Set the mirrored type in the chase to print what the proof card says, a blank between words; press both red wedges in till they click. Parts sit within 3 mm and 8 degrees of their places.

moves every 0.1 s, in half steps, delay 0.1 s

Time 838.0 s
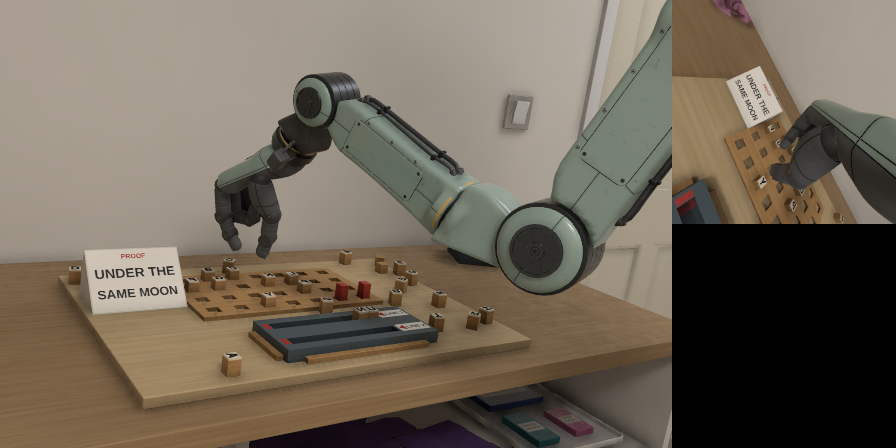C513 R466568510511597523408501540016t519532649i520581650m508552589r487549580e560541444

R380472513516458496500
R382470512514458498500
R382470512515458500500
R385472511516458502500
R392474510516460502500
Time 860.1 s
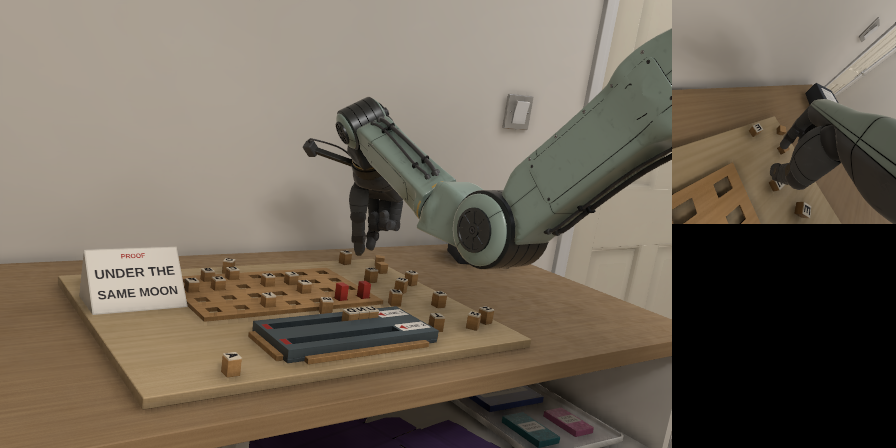C513 R523582577501600500525500597016t520532649i520581650m508552589r486549579e562548477

R481500538501424502500m500500501
R483502537501426502500
R483502537502428504500
R484502535502432504500
R485504532501436502500
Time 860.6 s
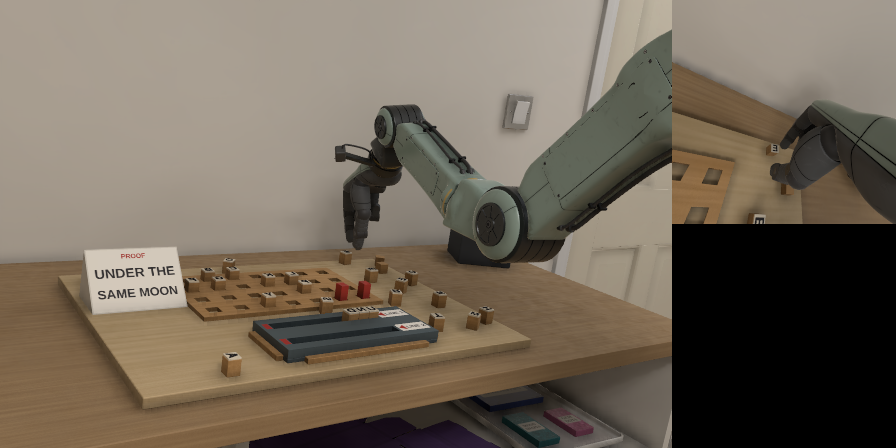C513 R518582586501600500464500593016t520532649i520581650m508552589r486549580e568545484

R487510525499452503500
R492516516499468503500
R497512508501484502500
hold
hold
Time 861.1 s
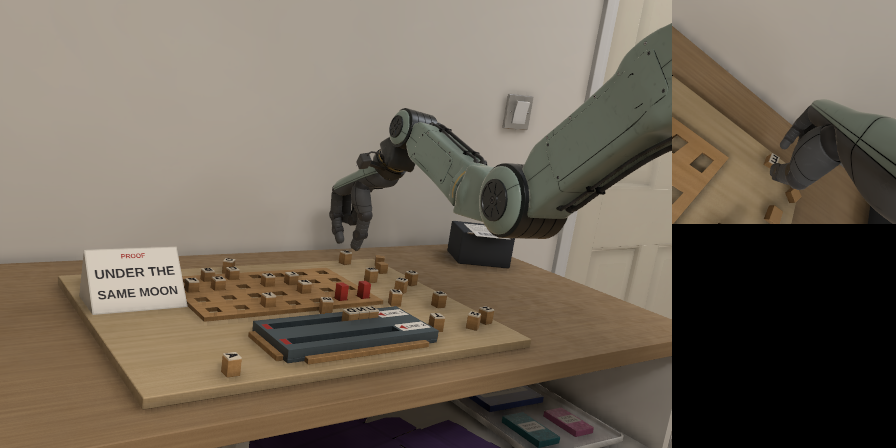C513 R516584591500600500441500581016t520532649i520581650m508552589r486549580e570540490

hold
hold
R498516501t500503500i501495500
R498528501498500501500t500504500i501494500
R499526498t500504500i501493500
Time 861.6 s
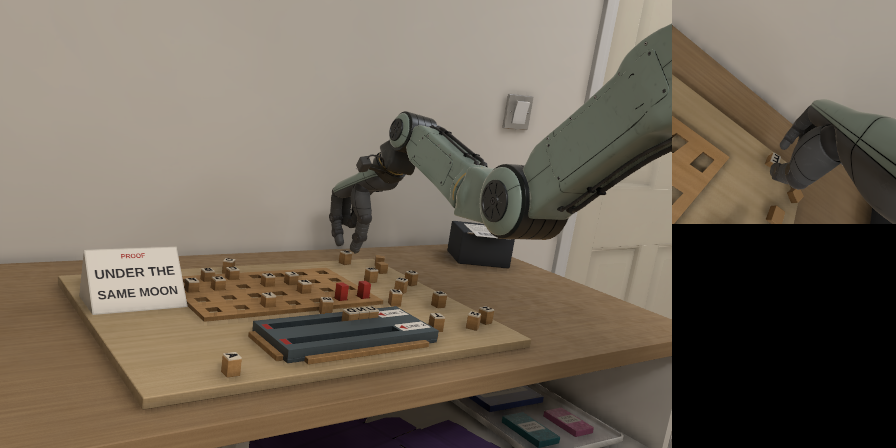C513 R516588591500600499441500581011t520534649i521576651m508552589r486549580e570540490

R500514500t500504500i501494500
R500508500t499504500i500494500
Ri500494500
Rt500500499i500498499
Rt501504499i501495498m500500498r500500498
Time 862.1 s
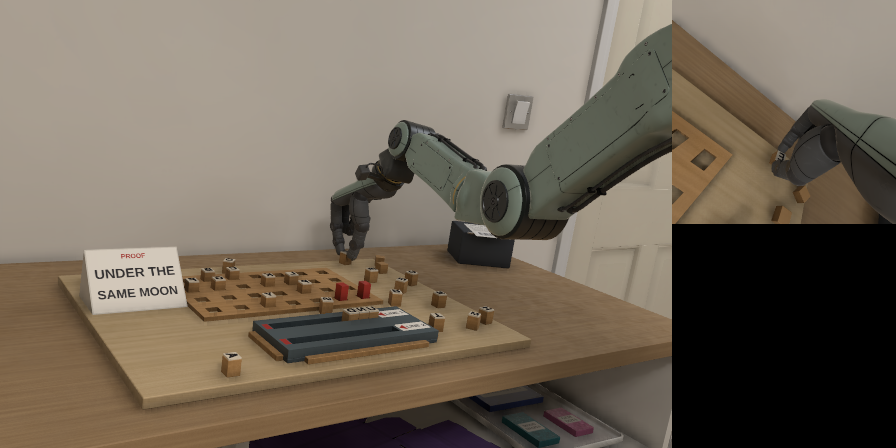C513 R516589591500600500441500581006t519536648i521571651m508552589r486549580e570540490

R500496500t501507498i501494497m500500496r500500496
R500476500t501510498i501491497
R500456494m500500496r500500496
R499454466t501510498m500500496r500500497
R497464436500502500500i501491497m500500496r500500497
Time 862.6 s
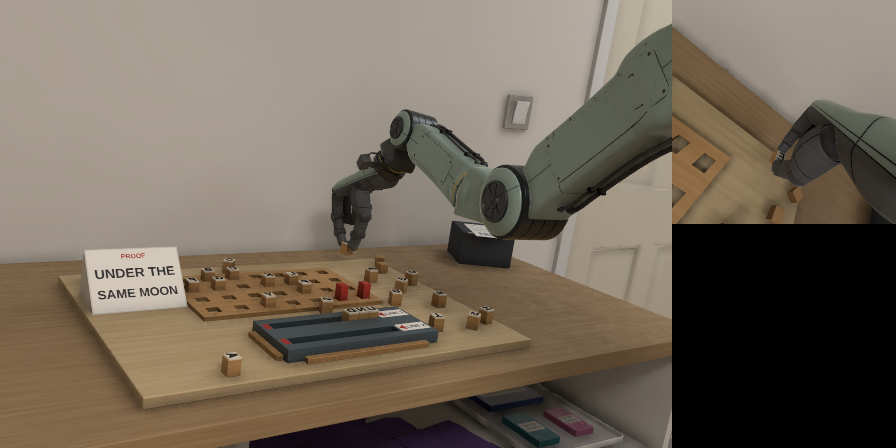C513 R516581586500600500441500581004t519538648i521570650m508553583r486549574e570542488

R496474417500504500500m500500496r500501497
R494486403497504499500
R492496391497504499500m500500496r500501497
R493500384497506499500
R492502378496506500500m500501497r500501497
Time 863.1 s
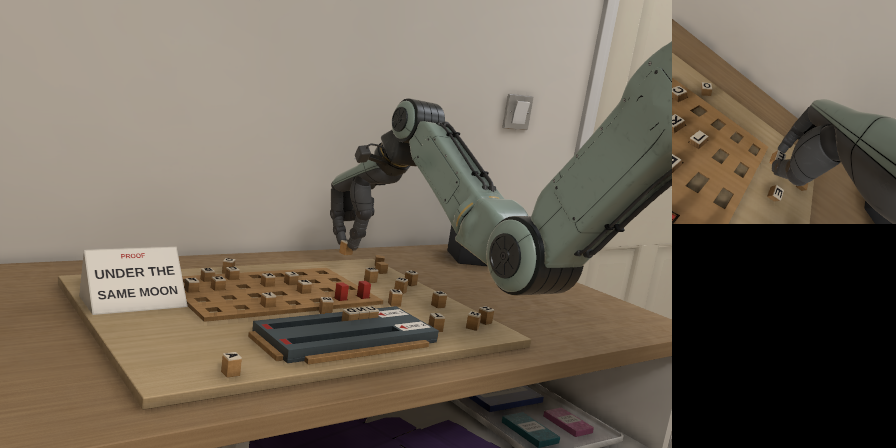C513 R515578561499600500445499583004t519538649i521570650m508553578r486550570e572557469

R492502378496506500500
R494502377497504497500
R494502377497504497500m500501499r500501499
R492500378497506499500
R492500376496506500500
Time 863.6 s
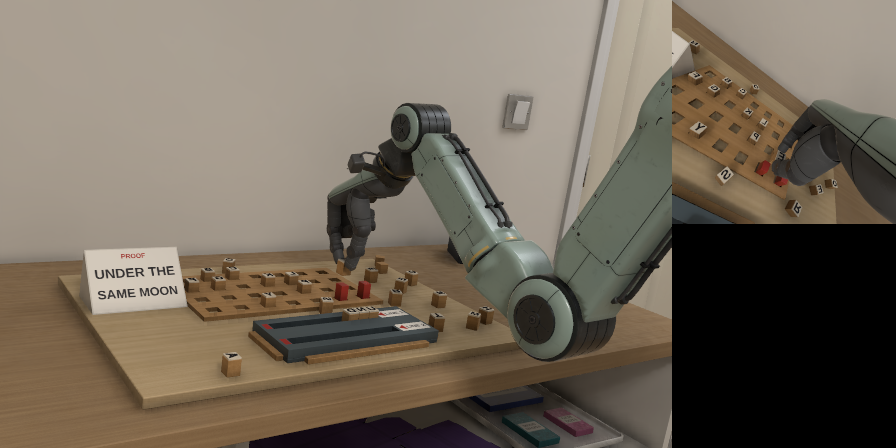C513 R513578527500600500449500586005t519538649i521570650m508554576r486551568e577568447

R492502378496504500500
R493502379497504499500
R494504396497504497500
R497518434
R498528470497502499500
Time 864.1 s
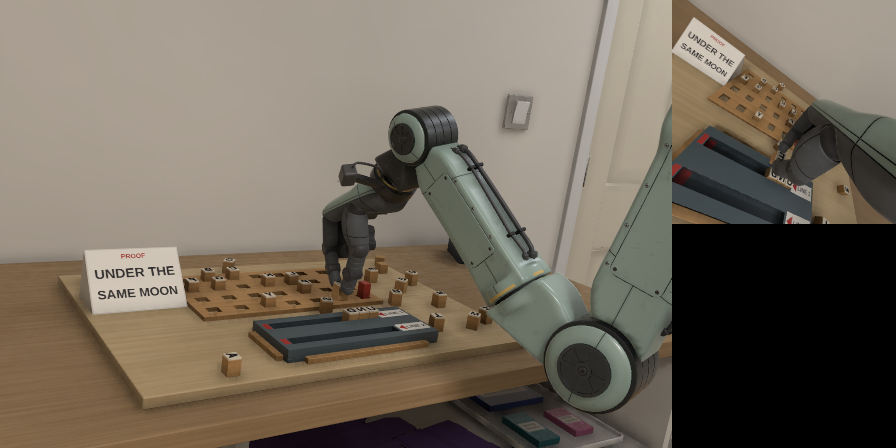C513 R512579499500600499453501588005t519538649i521570650m508554576r486552568e583572432

R499520492
R499506498
hold
hold
hold
R501508502497500499500
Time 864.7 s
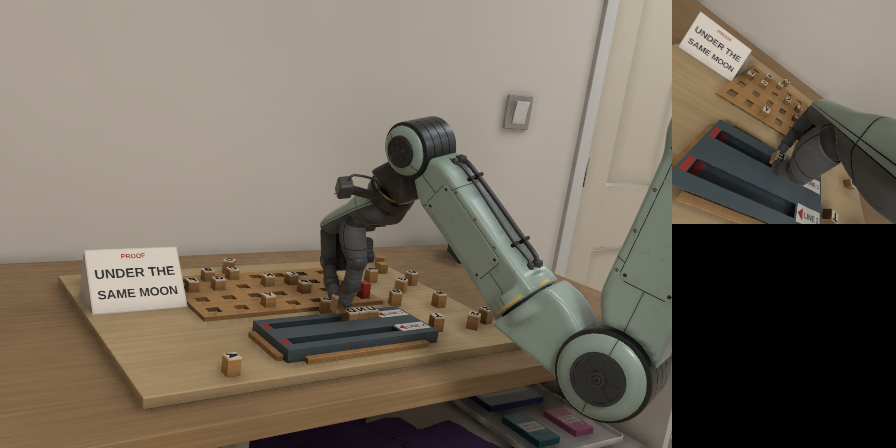C513 R511582498501600498453502588005t519538649i521570650m508554576r486552568e584572430

R503516503
R503518501
R502516499
R499510498
hold
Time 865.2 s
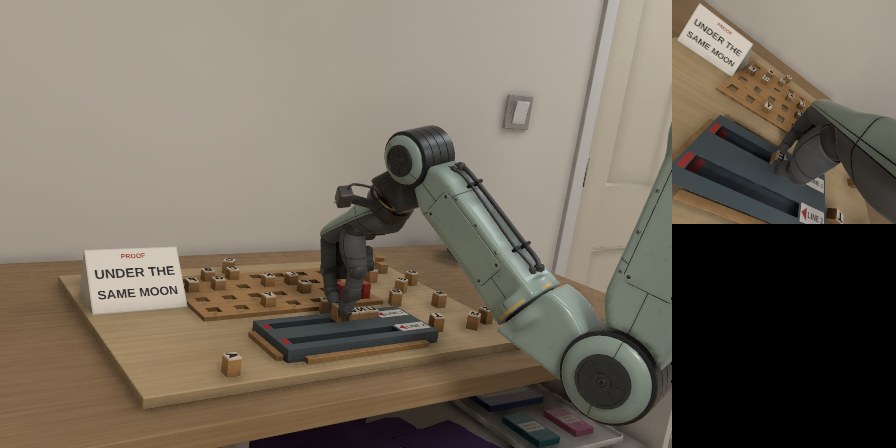C513 R512586498501600497453503588005t519538649i521570650m508555576r486552568e586573429

R500502500
hold
hold
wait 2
R502498499
hold
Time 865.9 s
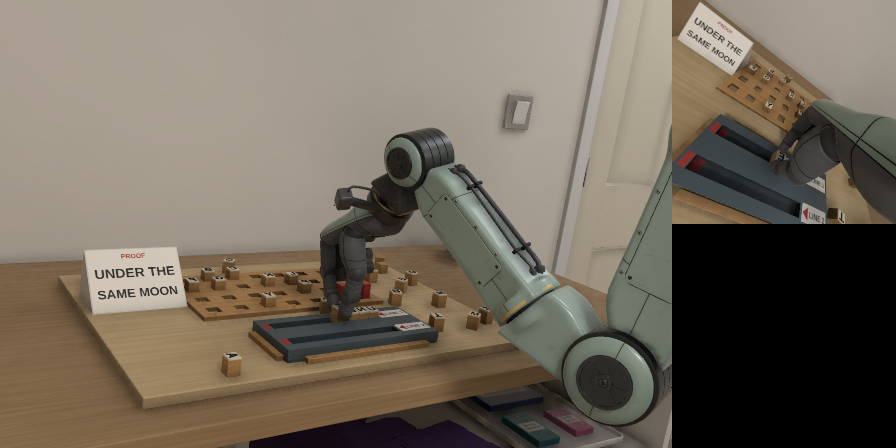C513 R512586498501600497453503588005t519538649i521570650m508555576r486552568e586573429

hold
hold
R501506502t501505499i501496499
R503512503t500499500i500499500
R505510502i500501500
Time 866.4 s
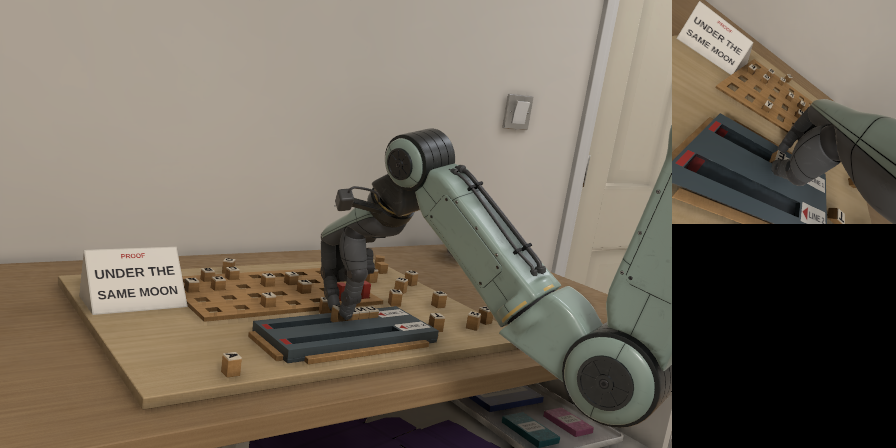C513 R512587499501600497453503588006t519537649i521571650m508555576r486552568e587573429

R503504503t500499500
Ri500501500
R500498500t500499500i500502500
R500496500t500495500i499506500m500500501r500500501
R501492502t500493500i498509500m500501504r500498505
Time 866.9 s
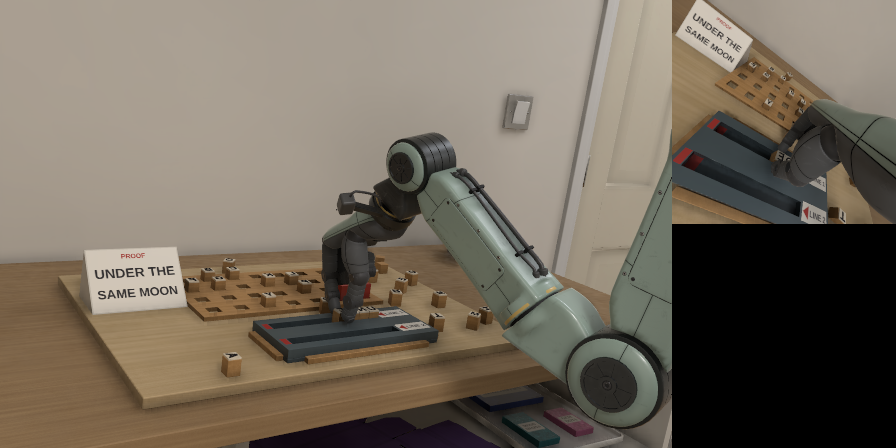C513 R513587499501600497453503588010t519535649i521574650m508555576r486552568e587573429

R505478507502494499500t500496500i499507500m500498508r500497508
R510466513501484497500t500499500m500498509r500497508
R522474532504466494500t500501500m500499507r500499506
R531488550508450492500r500500504
R537496558510442492500m500500503
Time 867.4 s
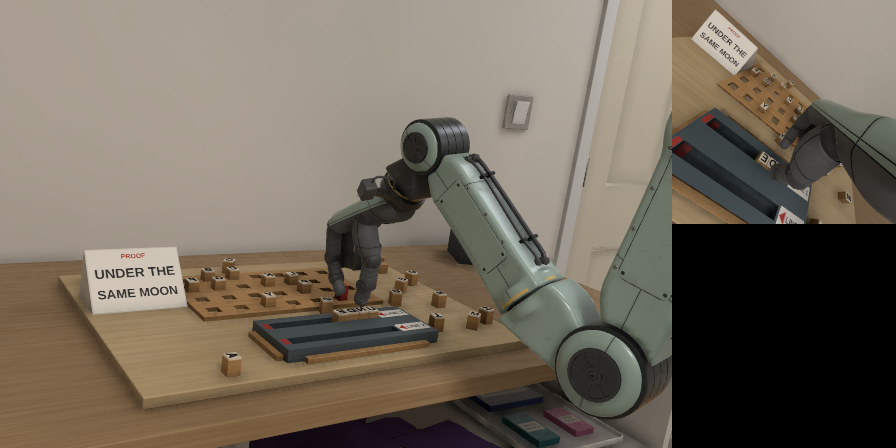C513 R518581507506600502429503571017t519531649i520581650m508553587r486548579e585572433

R540498559510440494500
R540500559513440495500m499500502
R539500557513440495500r500500501
R542502559514440496500m500500501
R542504560513438499500
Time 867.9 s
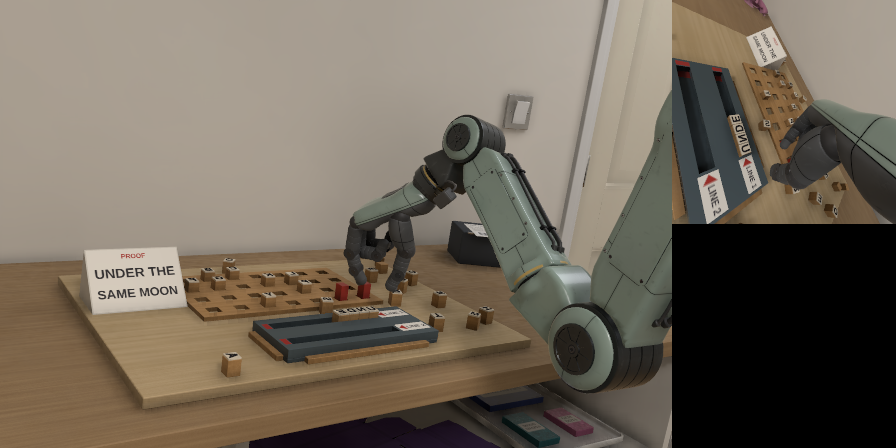C513 R529582524504598517402500521017t519531649i520581650m508553589r486548580e586570445

R545504561513438499500
R539508553513446501500
R529514540510458502500
R516512522504476500500
hold
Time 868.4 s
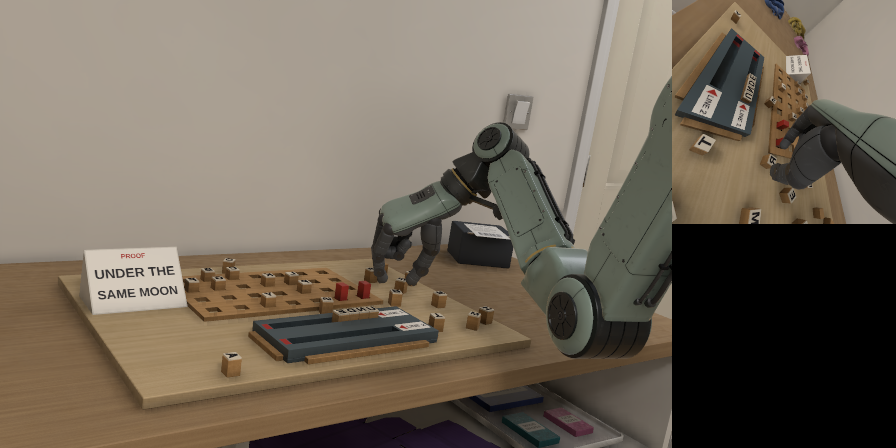C513 R537584535495597525402499482016t519531649i520581650m508553589r486548580e588566457

R500500500
hold
R500502500t500502500
R498512501502500499500t500505500i500496500
R498524501t500506500i500495500
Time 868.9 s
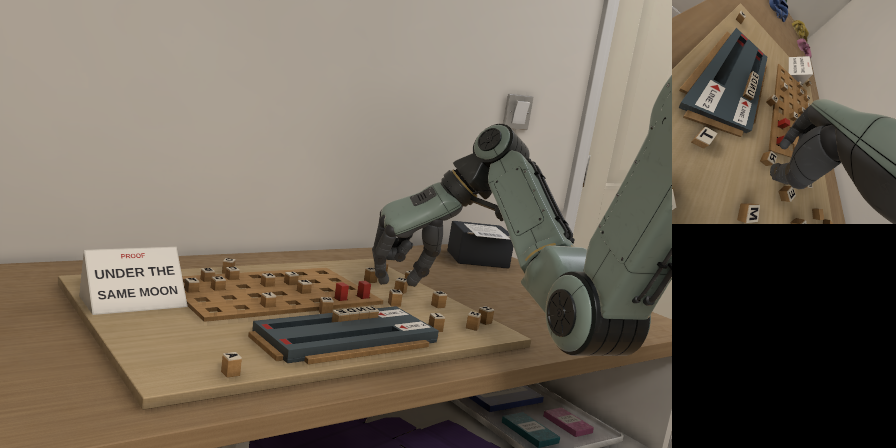C513 R537585536495597526402500483014t519533649i520580650m508553589r486548580e588566457

R498526501t500505500i500495500
R500520500t500505500i500495500
Rt500505500i501495500
R500502500t500505500i501495500
R500500500t500501499i500498499
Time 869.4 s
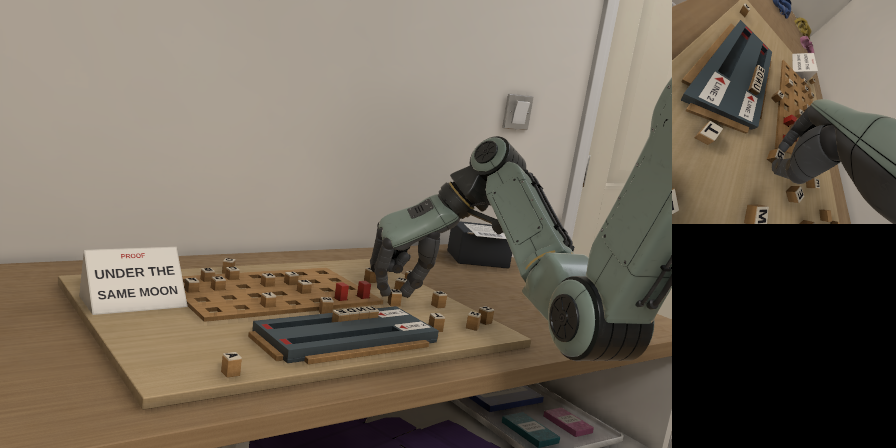C513 R536589536495596526402500483005t519539649i521574651m508553589r486548580e589567455

Rt501505498i501495498m500500498r500500498
R500498500t501506498i501494498m500500496r500500496
R500480500500502500500t501510497i501491497
R500458500500508500500m500500496r500500496
R501452502500534500500m500500496r500500497
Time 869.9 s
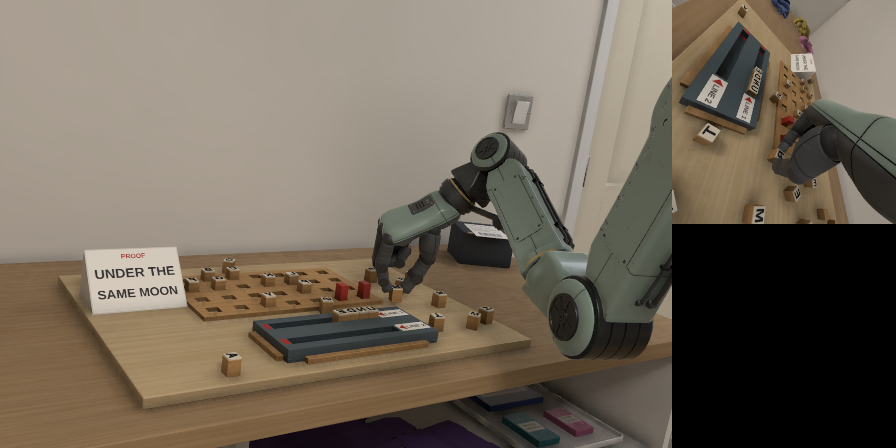C513 R537585536496596526401500485003t520540648i521572650m508553585r486549576e588567456

R503456503500564500500m500500496r500500497
R505472502500578500500m500500496r500501497
R503488503500582500500
R503498503500582500500m500500496r500501497
R504500505502580499500
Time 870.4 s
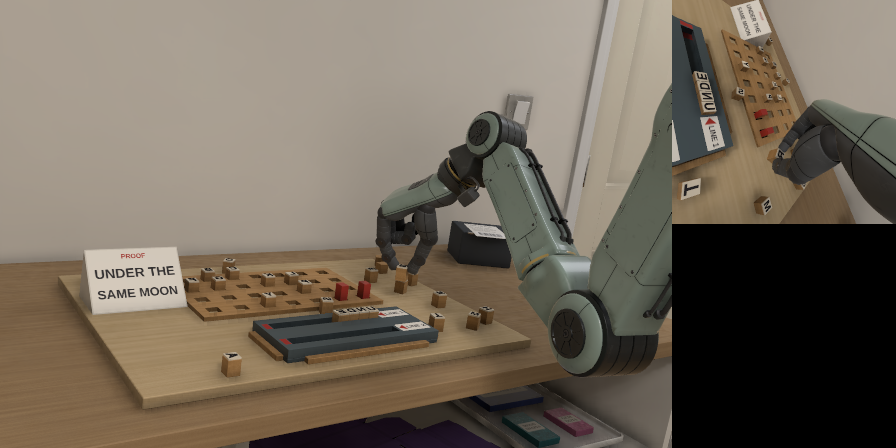C513 R538578536513597522415500553003t520540648i521573650m508553579r486550571e587570447

R505500507502578499500m500501497r500501497
R505502507502578499500
R505504507502580499500
R505514507501582497500m500500499r500501499
R505528507501580497500
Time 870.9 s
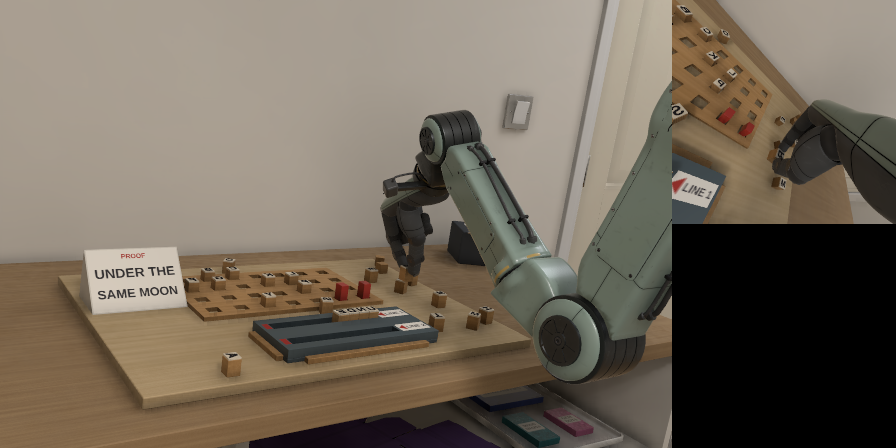C513 R541580538524597507474499597004t520540648i521573650m508554576r486551568e580569446

R504542505501560497500
R503548503501530497500
R503538501501510497500
hold
R499502498500500500500
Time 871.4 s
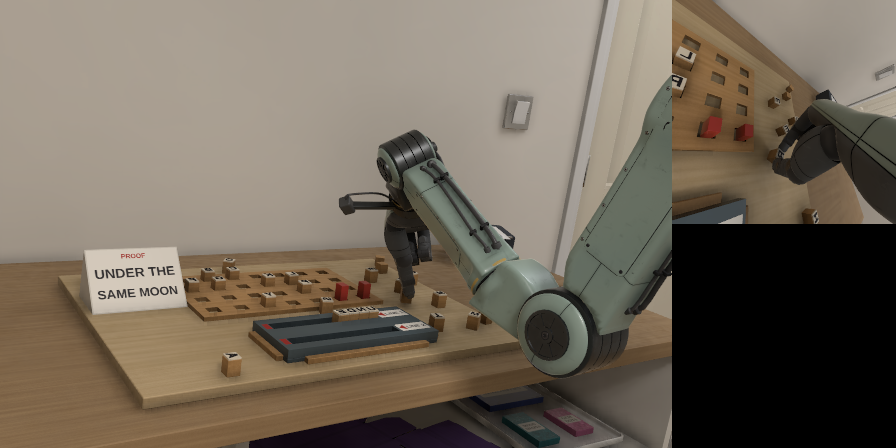C513 R541589538527596501503499600004t520540648i521573650m508554576r486551568e577568446

hold
hold
hold
R502502499502498499500t501506499i501494499
R502504499504496500500t500501500i500499500
R500504500t500499500i500501500
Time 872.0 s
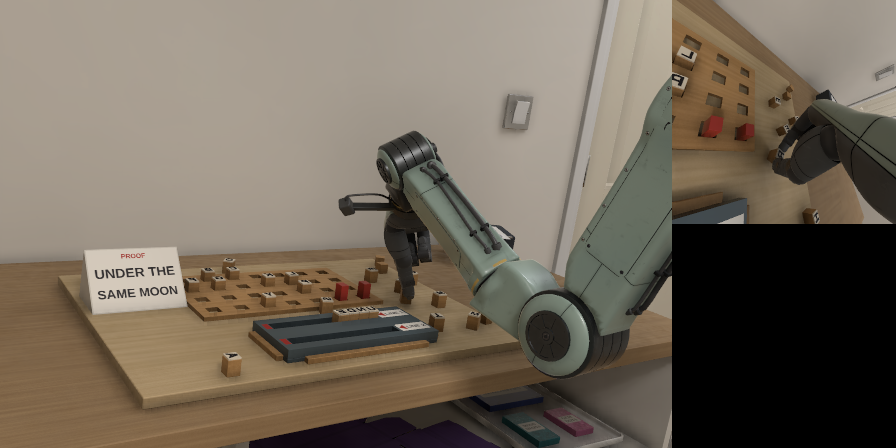C513 R541589538527596502502498600004t520540648i521573650m508554576r486551568e578569445

R500504500
R500502500t500499500
R500498500i500501500
R500496500t500496500i499504500
R500492500500498500500t500493500i499506500m500499505r500498504
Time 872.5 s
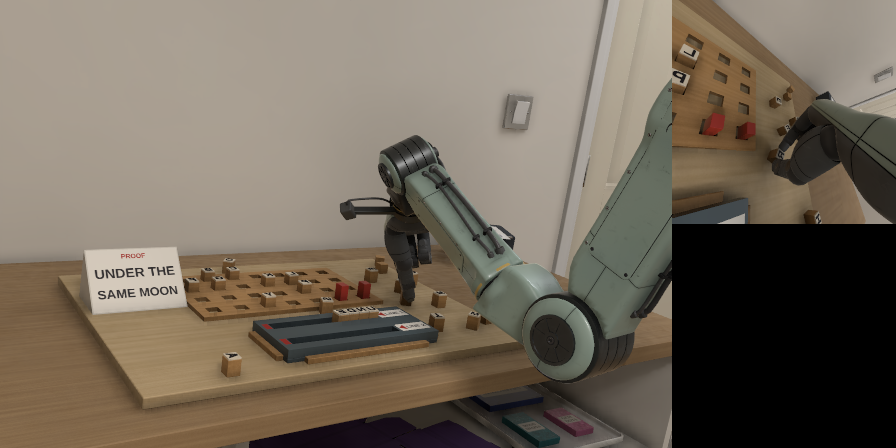C513 R541589538527596503502497600007t519538649i521575650m508554576r486551568e579569444

R500476500501492502500t500494500r500497507
R502462499499482503500m500499509r501497508
R504468498498462505500m499500507r500499507
R504478498498440510500r500500505
R504488498494432511500m500500503
